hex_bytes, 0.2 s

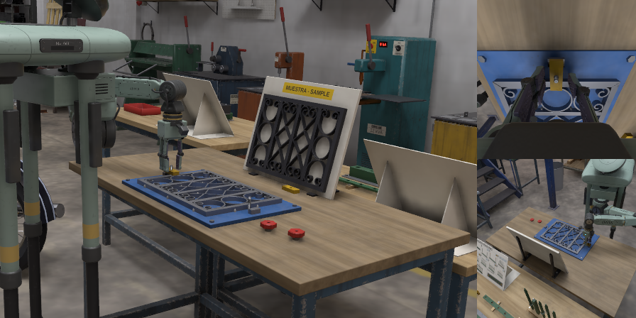R -203 463 1956, 0 100 0, 80 0 59, 42. Base. Camera 1359, 1 22 98, 100 -4 0

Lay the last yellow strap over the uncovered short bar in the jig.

76F88C7327E98108D0624800800800
